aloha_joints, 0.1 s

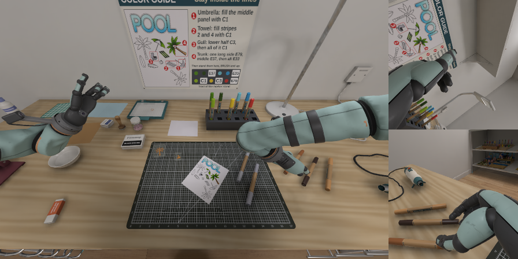R joints 124 58 -118 110 153 -145 -60, 500 -324 66, 40 -67 -62, -89 -46 -7, 19, tips 13 18 104, 13 62 105, 5 37 63. L joints 117 91 -122 103 -88 -82 -25, 565 241 270, -23 -86 46, -97 18 -15, 0, tips 55 -80 67, 19 -57 83, 5 -59 87. Torso joints 89. Base. Head 0 23. Camera 276 1 431, 72 0 -69, 0 -100 0
[2.045, 1.581, -2.128, 1.792, -1.537, -1.431, -0.442, 0.00, 0.055, -0.080, 0.067, 0.019, -0.057, 0.083, 0.005, -0.059, 0.087, 2.173, 1.014, -2.054, 1.923, 2.664, -2.530, -1.046, 0.23, 0.013, 0.018, 0.104, 0.013, 0.062, 0.105, 0.005, 0.037, 0.063, 0.089, 0.000, 0.000, 0.000, 0.001, 0.400]

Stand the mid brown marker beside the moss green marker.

[2.048, 1.583, -2.128, 1.793, -1.539, -1.429, -0.442, 0.00, 0.054, -0.080, 0.067, 0.019, -0.058, 0.083, 0.005, -0.060, 0.087, 2.186, 0.987, -2.086, 1.925, 2.664, -2.521, -1.111, 0.24, 0.013, 0.017, 0.104, 0.013, 0.062, 0.105, 0.005, 0.037, 0.063, 0.088, 0.000, 0.000, 0.000, 0.002, 0.400]
